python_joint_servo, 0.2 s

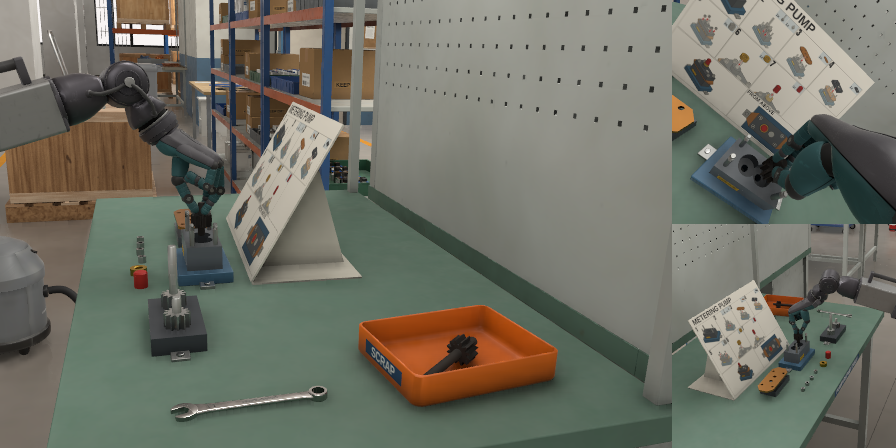R joints -29 105 114 -9 -69 14, 653 329 120, 1 1 -100, 96 27 1, 2, tips 15 39 122, 24 56 121, 6 55 123, -8 29 64, -17 31 57. Torso joints 513. Base. Camera 848 -760 388, 3 96 -26, 100 -2 3
arm.servo_j([-0.515, 1.838, 0.114, -0.152, -1.202, 0.253])
arm.gripper.move(0.002)
arm.move_thumb(0.015, 0.039, 0.122)
arm.move_index(0.024, 0.056, 0.121)
arm.move_middle(0.006, 0.055, 0.123)
arm.move_ring(-0.008, 0.029, 0.064)
arm.move_little(-0.017, 0.031, 0.057)
torso.move(0.513)
base.move(0.000, 0.000, 0.000)

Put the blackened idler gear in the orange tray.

arm.servo_j([-0.510, 1.888, 0.125, -0.147, -1.251, 0.240])
arm.gripper.move(0.000)
arm.move_thumb(0.015, 0.053, 0.116)
arm.move_index(0.022, 0.049, 0.119)
arm.move_middle(0.005, 0.047, 0.119)
arm.move_ring(-0.008, 0.029, 0.063)
arm.move_little(-0.016, 0.031, 0.057)
